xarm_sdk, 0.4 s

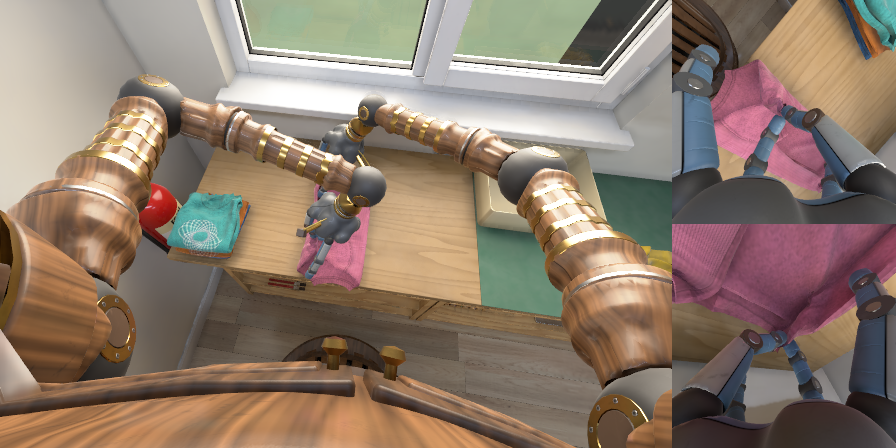R 745 142 894, 0 46 -89, 0 89 46, 0, tips 0 -8 178, 116 0 177, 0 11 181, -115 0 177. L 457 118 949, 1 40 -92, 0 92 40, 0, tips 0 8 181, 116 0 177, 0 -10 179, -129 0 171. Base. Camera 103 11 1705, 46 7 -88, 15 -99 0
right.set_servo_cartesian([745.2, 142.2, 894.1, 152.6, -0.2, 179.8])
right.set_gripper_position(0)
right.move_thumb(0.0, -7.5, 178.2)
right.move_index(115.9, -0.3, 176.9)
right.move_middle(-0.1, 10.9, 181.4)
right.move_ring(-115.0, -0.1, 177.3)
left.set_servo_cartesian([457.1, 117.5, 949.4, 156.6, 0.3, 179.7])
left.set_gripper_position(0)
left.move_thumb(0.0, 8.1, 180.6)
left.move_index(115.9, -0.3, 177.1)
left.move_middle(0.1, -10.4, 179.0)
left.move_ring(-128.9, 0.0, 171.2)
base.move(0.0, 0.0, 0.0)

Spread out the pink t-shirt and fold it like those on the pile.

right.set_servo_cartesian([744.3, 129.7, 888.9, 145.9, 0.0, 179.8])
right.move_thumb(0.0, 17.6, 160.1)
right.move_index(115.6, -0.3, 177.1)
right.move_middle(0.0, -31.2, 147.7)
right.move_ring(-115.8, -0.1, 176.9)
left.set_servo_cartesian([458.0, 78.4, 927.4, 150.6, 0.3, 179.8])
left.set_gripper_position(1)
left.move_thumb(0.0, -22.3, 158.9)
left.move_index(116.2, -0.2, 176.9)
left.move_middle(0.0, 28.2, 149.3)
left.move_ring(-129.7, 0.0, 170.5)
